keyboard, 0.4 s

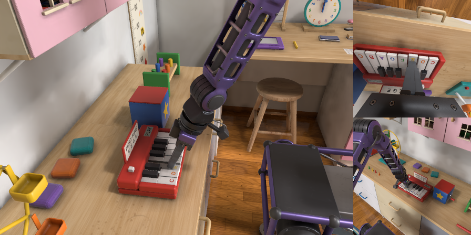R -32 521 545, -38 92 6, -15 0 -99, 0. Camera 570, -2 56 83, 100 4 0

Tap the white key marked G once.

> d5 r18 w36
